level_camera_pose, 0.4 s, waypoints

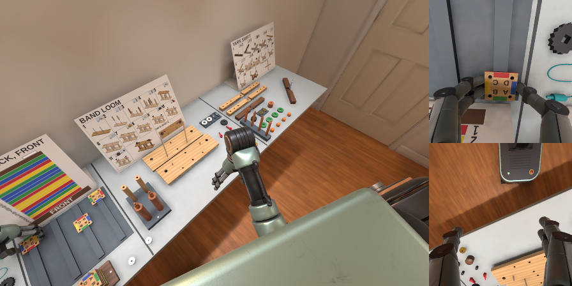R 71 652 323, 0 100 0, -92 0 -38, 126, tips 0 -75 146, 12 74 147, -12 74 147. L -683 769 119, 0 100 0, -71 0 -70, 52, tips 0 35 146, 12 -34 147, -12 -34 147. Base. Camera 787, 0 80 60, 100 0 0
R518663331500600500408500462126t500500500i500500500m500500500 L329692280500600500429500430052t500500500i500500500m500500500 B500500500

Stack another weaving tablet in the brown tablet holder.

L330688279500600500429500430036t500495499i500504499m500504499
